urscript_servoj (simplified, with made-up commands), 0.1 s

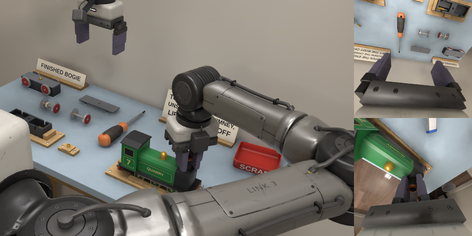R joints 94 43 -96 113 91 -86 -160, 474 -173 950, 0 0 -100, 77 -64 0, 19. L joints 103 28 -90 79 100 -98 53, 598 143 1088, 0 0 -100, 0 100 0, 94. Torso joints 434. Base. Camera -183 -438 1499, 77 35 -53, 47 -88 10
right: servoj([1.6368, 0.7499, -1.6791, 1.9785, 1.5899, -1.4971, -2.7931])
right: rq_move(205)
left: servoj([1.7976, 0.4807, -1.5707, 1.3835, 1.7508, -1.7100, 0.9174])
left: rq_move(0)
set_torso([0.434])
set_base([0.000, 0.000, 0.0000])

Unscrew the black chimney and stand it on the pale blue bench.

right: rq_move(163)
set_base([0.000, 0.000, 0.0001])
